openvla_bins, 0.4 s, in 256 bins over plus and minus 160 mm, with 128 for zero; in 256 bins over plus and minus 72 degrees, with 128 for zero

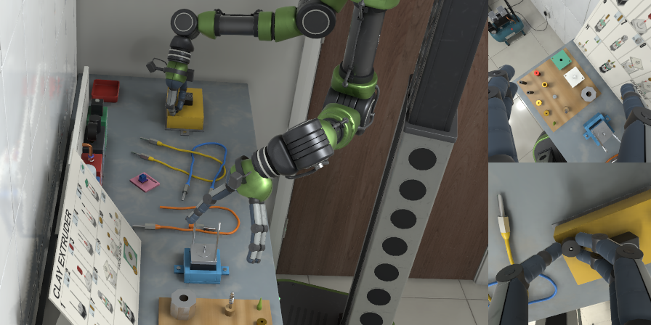R -192 -151 2182, -11 76 64, 20 -62 76, 14, tips 0 -16 144, 12 16 145, -12 14 146. L -38 136 1469, -43 89 12, -79 -44 43, 126, tips 0 75 145, 12 -74 147, -12 -74 147. Base. Camera 1281, 12 -79 -60

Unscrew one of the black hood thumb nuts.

129 127 129 138 61 77 0 128 131 126 128 125 126 128 125 126 128 128 128 128 128 128 255 128 128 128 128 128 128 128 128 128 128 128 128
